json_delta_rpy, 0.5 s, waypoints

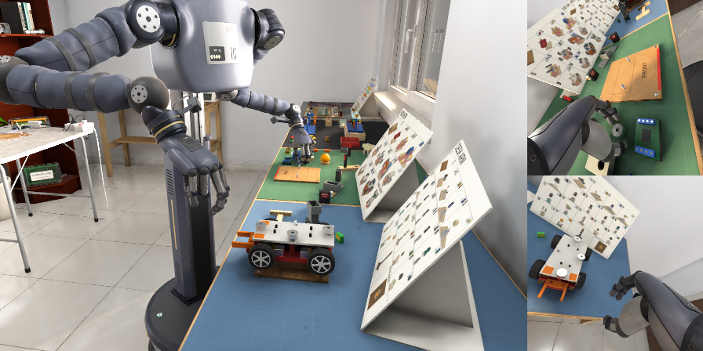R 471 -332 941, 0 0 -100, 97 26 0, 36, tips 15 21 124, 24 72 125, 6 72 125, -10 40 66, -21 40 59. L 44 460 764, 0 0 -100, -95 31 0, 38, tips 16 -21 124, 24 -74 125, 7 -73 125, -10 -40 66, -21 -39 60. Base. Camera 996 -686 1216, -68 66 -33, 70 72 0

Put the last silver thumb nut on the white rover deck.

{"right": {"position": {"x": 0.0, "y": 0.5, "z": 0.3}, "thumb": {"thumb_x": 0.6, "thumb_y": 0.1, "thumb_z": 0.1}, "index": {"index_x": 0.1, "index_y": 0.8, "index_z": 0.0}, "middle": {"middle_x": 0.0, "middle_y": 0.1, "middle_z": 0.0}, "ring": {"ring_x": -0.1, "ring_y": -0.1, "ring_z": -0.4}, "little": {"little_x": -0.5, "little_y": 0.0, "little_z": -0.7}}, "left": {"position": {"x": 0.0, "y": -0.1, "z": -0.8}, "rotation": {"roll": 0.0, "pitch": -0.1, "yaw": 0.0}, "grip": 0.25, "thumb": {"thumb_x": -1.1, "thumb_y": -6.9, "thumb_z": 0.2}, "index": {"index_x": 0.0, "index_y": 7.7, "index_z": 0.0}, "middle": {"middle_x": -0.8, "middle_y": 7.8, "middle_z": 0.0}, "ring": {"ring_x": 0.0, "ring_y": 0.1, "ring_z": 0.0}, "little": {"little_x": 0.2, "little_y": 0.0, "little_z": 0.0}}}
